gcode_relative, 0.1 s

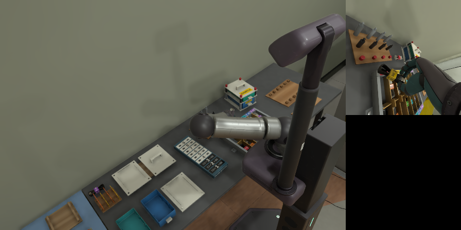R 452 -98 142, -5 -31 -95, 77 -62 16, 22, tips 15 29 124, 23 67 125, 6 66 124, -10 44 56, -22 42 51. Base. Camera -333 789 1298, 62 -41 -66, -63 -77 -12

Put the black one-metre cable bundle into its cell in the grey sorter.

G91 G1 X-12.0 Y-7.1 Z-0.2 A0.1 B0.8 C-3.9 S7.3
M100 (thumb) 0.1 -1.8 0.9
M100 (index) 0.0 1.1 0.0
M100 (middle) 0.0 1.1 0.0
